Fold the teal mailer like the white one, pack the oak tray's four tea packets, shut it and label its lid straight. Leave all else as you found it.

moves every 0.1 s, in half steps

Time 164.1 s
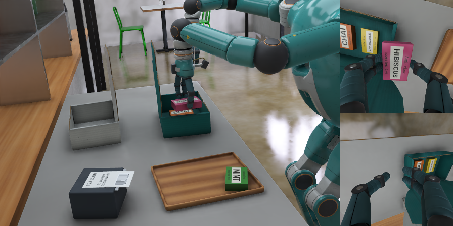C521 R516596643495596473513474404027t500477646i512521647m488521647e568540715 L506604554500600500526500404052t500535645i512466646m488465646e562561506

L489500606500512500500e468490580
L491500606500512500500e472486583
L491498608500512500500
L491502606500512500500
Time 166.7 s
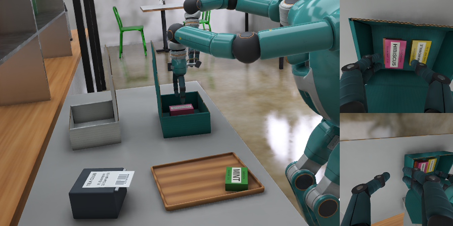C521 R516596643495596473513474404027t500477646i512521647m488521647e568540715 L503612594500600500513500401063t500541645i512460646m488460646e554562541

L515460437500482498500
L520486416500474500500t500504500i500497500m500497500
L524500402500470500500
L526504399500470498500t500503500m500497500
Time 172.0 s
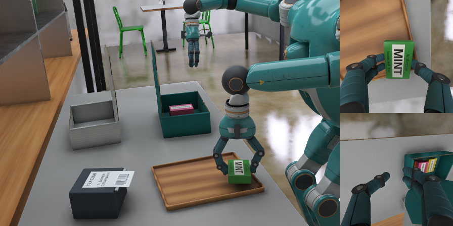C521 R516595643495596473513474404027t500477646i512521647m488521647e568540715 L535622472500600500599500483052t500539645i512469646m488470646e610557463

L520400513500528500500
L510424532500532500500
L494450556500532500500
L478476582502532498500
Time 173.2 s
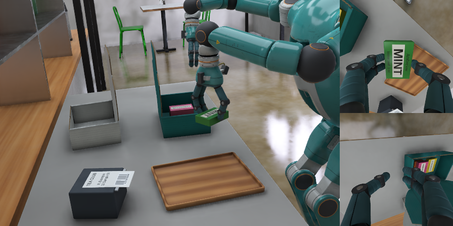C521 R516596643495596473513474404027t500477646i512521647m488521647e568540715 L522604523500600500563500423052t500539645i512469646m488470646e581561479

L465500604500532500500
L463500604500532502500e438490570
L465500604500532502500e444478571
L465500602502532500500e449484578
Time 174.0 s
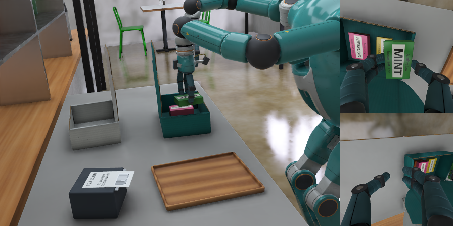C521 R516596643495596473513474404027t500477646i512521647m488521647e568540715 L507604567500600500520500402052t500539645i512469646m488470646e558559514

L479544562500520500500
L487572533
L496592512502504502500
L500584500
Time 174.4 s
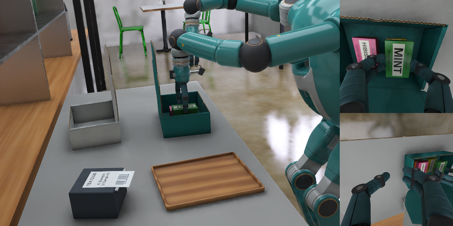C521 R516596643495596473513474404027t500477646i512521647m488521647e568540715 L504619576500600500511500401052t500539645i512470646m488470646e557566523

L500560500500500500500t500493499i500505499m500505499
L500532502t500498500i500502500m500502500
Lt500501500i500499500m500499500
Lt500502500i500497500m500497500
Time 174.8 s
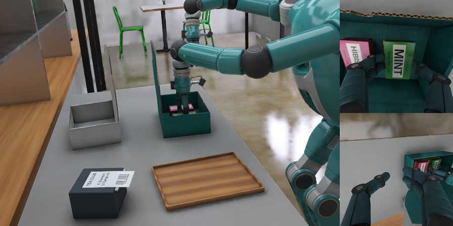C521 R516596643495596473513474404027t500477646i512521647m488521647e568540715 L504626576500600500511500401054t500541645i512469646m488470646e557569524

L500506498500500500500t500502500i500496500m500496500
Lt500504500i500495500m500495500
Li500492500m500492500
Lt500500501
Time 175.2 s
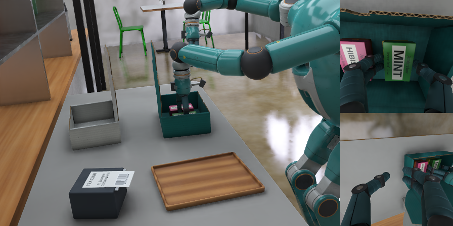C521 R516595643495596473513474404027t500477646i512521647m488521647e568540715 L504627576500600500510500401063t500544645i512464646m488464646e558570523

Lt500498501i500495501m500495501
hold
Lt500499500
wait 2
R491492495503486507500 L500458500e495472495
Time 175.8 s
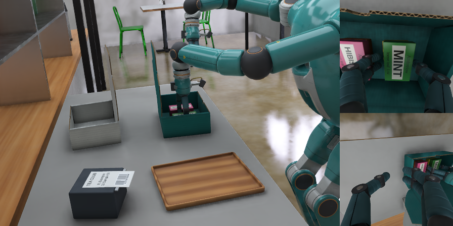C521 R516596643495596473513474404027t500477646i512521647m488521647e568540715 L504627576500600500511500401066t500542646i512459647m488459647e558570523

R481484489506474513500 L500416500
R480480487508470515500 L502404498
R480482485508468513500 L509416495500504500500t500496500i500504500m500504500
R478482487508468513500 L516430486499516504500t500488500i500512500m500512500
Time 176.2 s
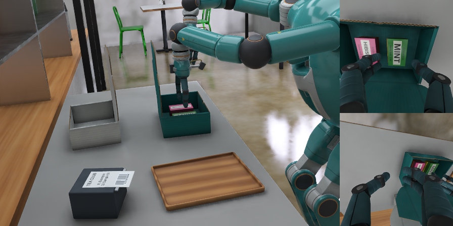C521 R512592640491597476535481408027t500477646i512521647m488521647e564540712 L505608575499600500510500400065t500542646i512460647m488460647e556560521

R478482487508468515500 L525446479497528508500t500488500i500512500m500512500
R480480487508468515500 L532458474496532512500t500488500i500512500m500512500
R480480487508468515500 L536462473496534512500t500495500i500504500m500504500
R480482487508470515500 L534464473497534510500t500495499i500504499m500504499
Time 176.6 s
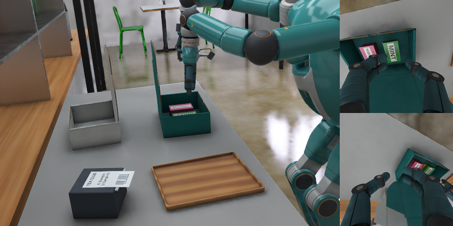C521 R507588638486597479558491419027t500477646i512521647m488521647e561539708 L511598570491600499487498401038t500528646i512472647m488473647e559556511

R478482487508470515500 L534464473497534510500t500496500i500504500m500504500
R478482487508468515500 L534464473497534510500t500495500i500505500m500505500
R480482487508468515500 L532466472497534510500i500505500m500505500
R479482489508470515500 L524466471497532510500t500497499i500503499m500503499
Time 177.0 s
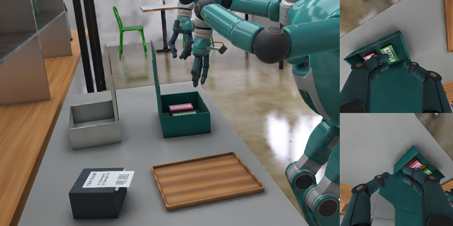C521 R502584635480596481576503435027t500477646i512521647m488521647e559539705 L518591564483599500463493408029t500523645i512477647m488477647e564553501

R479482489508470515500e492490487 L514468470497532510500t500499500i500501500m500501500
R478480487508468515500e492488487 L499470467497534510500i500501500m500501500e523480463
R478482487508468513500 L485472466497534510500
R478480487508468515500 L473474464497534510500
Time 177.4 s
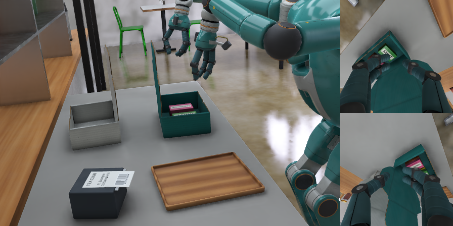C521 R497579632474595481588515455027t500477646i512521647m488521647e557537702 L518584557476597502441487420026t500522645i512479646m488479646e568549494

R479484489508470515500 L467482463497532510500
R473484488506470513500 L463480462496532512500
R464488485506472513500 L461478462496534512500
R445500478503484508500 L461480460496534512500
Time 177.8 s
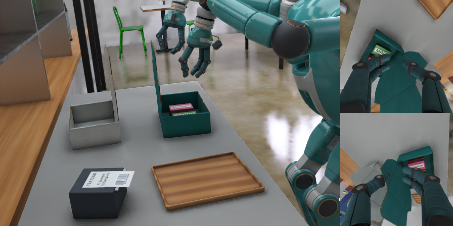C521 R491576629469593479594526477027t500477646i512521647m488521647e555537699 L510579549470595507425481437026t500522645i512479646m488479646e572548489

R431508474 L459480462496534512500
R450508483 L456484466496532512500
L451488473497530510500
R500500502 L435498487499518506500
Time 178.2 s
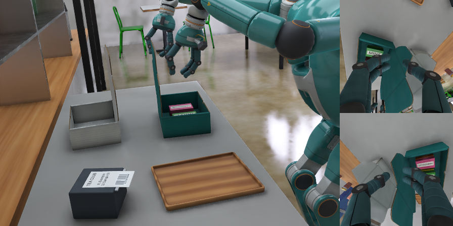C521 R481577625469593479594527479027t500477646i512521647m488521647e550538691 L501576542466593513413474457026t500522645i512479646m488479646e573547487

L423506499
L447508503
hold
L500500500
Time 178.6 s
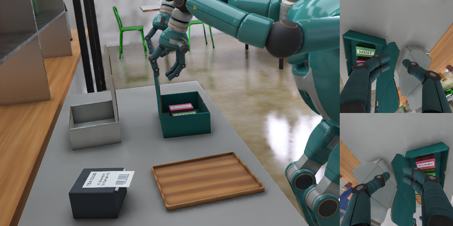C521 R481578626469593479594527479027t500477646i512521647m488521647e550539691 L490577542465593514412474460026t500522645i512479646m488479646e568548494

hold
hold
hold
R500500502
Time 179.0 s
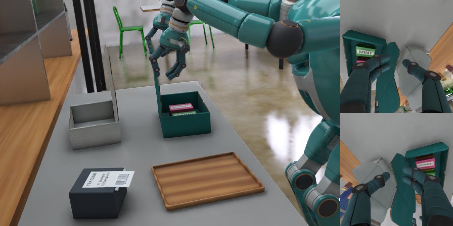C521 R481578626469593479594527479027t500477646i512521647m488521647e550539691 L490577542465593514413473460026t500522645i512479646m488479646e568548494

R500498502
hold
hold
hold
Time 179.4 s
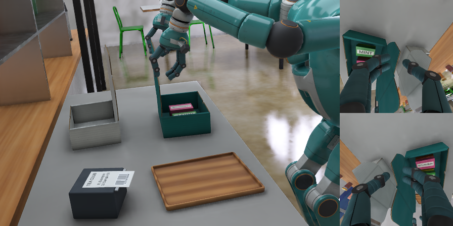C521 R481577626469593479594527479027t500477646i512521647m488521647e550538691 L490577542465593514413473459026t500522645i512479646m488479646e568548494

R492514497 L493514503
R487530494502500500500 L489528505
R485538494 L485536506
R485534494t500505500i500495500m500495500e495508491 L485534506t500496500i500504500m500504500
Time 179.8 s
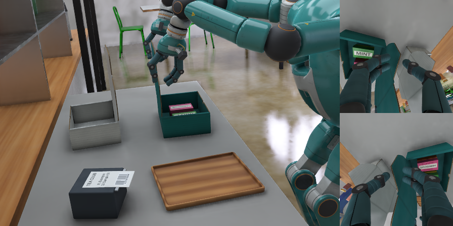C521 R479583625469593480594527479026t500477646i512521647m488521647e549541690 L488583543465593514413473459026t500522645i512479646m488479646e568550495

R484534496i500494500 L487534506t500495500i500505500m500505500
R487530494t500505500i500494500m500494500 L489532505t500495500i500505500m500505500
R490522497t500505500i500494500m500494500 L493522503t500495500i500505500m500505500
Rt500505500i500494500m500494500 Lt500495500i500505500m500505500
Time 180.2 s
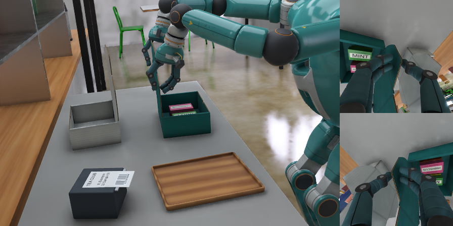C521 R476589624469593480594527479013t500484646i512514647m488514647e548543688 L486588544465593514413473459013t500516645i512485647m488485647e567553496

R502500500498502500500t500505500i500494500m500494500 L500498500500498500500t500495500i500505500m500505500
Rt500505500i500494500m500499500 L502498500t500495500i500505500m500505500
R502500500500502500500t500505500i500494500 L502500500500498500500t500495500i500505500m500505500
R500500500500502500500t500503499i500497499m500496499 Lt500501500i500505500m500501500
